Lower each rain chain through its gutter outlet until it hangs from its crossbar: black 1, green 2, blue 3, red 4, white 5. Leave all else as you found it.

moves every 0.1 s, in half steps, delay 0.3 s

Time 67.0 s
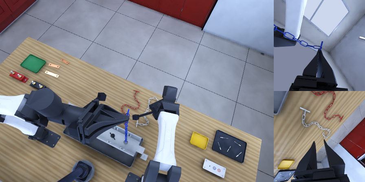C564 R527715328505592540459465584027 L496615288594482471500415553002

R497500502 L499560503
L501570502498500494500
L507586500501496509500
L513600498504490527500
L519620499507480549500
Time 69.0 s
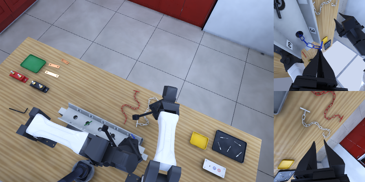C564 R527715328505592540459465584027 L506692287566572521556434550002

hold
hold
hold
hold
hold
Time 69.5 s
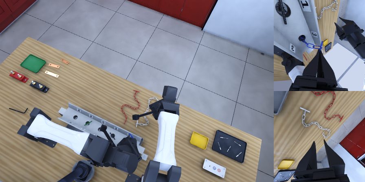C564 R527715328505592540459465584027 L505694288563574523557435550002

hold
hold
hold
hold
hold
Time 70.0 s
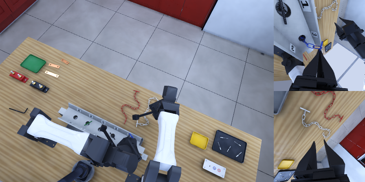C564 R527715328505592540459465584027 L505694288563574523557435551002

hold
L502510506500498500500
L505518507499500498500
L505524507
L504520502
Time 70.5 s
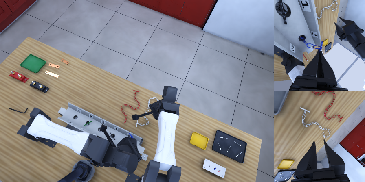C564 R527715328505592540459465584027 L505694288563574523557435551002

L503512493497500492500
L500508486
L500504486
hold
L504494495497498492500
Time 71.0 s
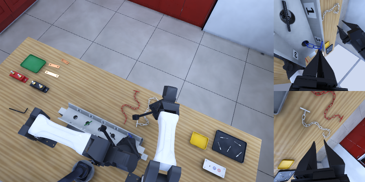C564 R527715328505592540459465584027 L504699289562575524558436550002

hold
hold
hold
R495500513499502506500 L499500496
R490500528496510512500 L496506491499500496514
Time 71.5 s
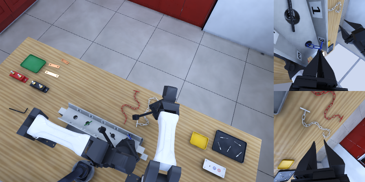C564 R527715328505592540459465584027 L503700287563574523558436551002

R481498554492524524500 L493508490
R470500576489538537500 L496504491
R457500597486556551500
R446500612484568562500 L501492497
R440500621480578567500 L495484496498498494500
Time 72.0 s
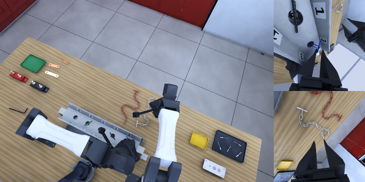C564 R527715333503592539463465586027 L502702286563575522558436550016

R437506625477584569500 L484472498
R442534614465580562500 L467448508498498497500
R452568596454572553500 L445430526496494501511
R460596566449556539500 L418430561493486507500
R465606534452538525500 L396442595490478514500
